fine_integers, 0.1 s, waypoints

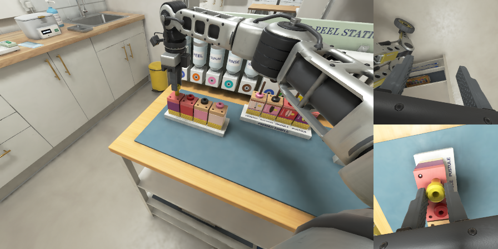R 598 -164 150, 1 1 -100, 74 -67 -1, 26. L 201 419 254, 0 0 -100, 95 33 0, 64. Base. Head -20 45. Camera 117 -28 445, 67 -24 -71, -34 -94 0
59836,-16409,15023,-28630,-12661,-169,2617,20063,41900,25447,18224,25563,-45,6443,0,0,0,-3493,7838

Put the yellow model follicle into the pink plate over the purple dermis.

59836,-16409,12623,-28741,-12726,61,1637,20096,41996,25453,18332,25509,-7,6443,0,-4,1,-3471,7838
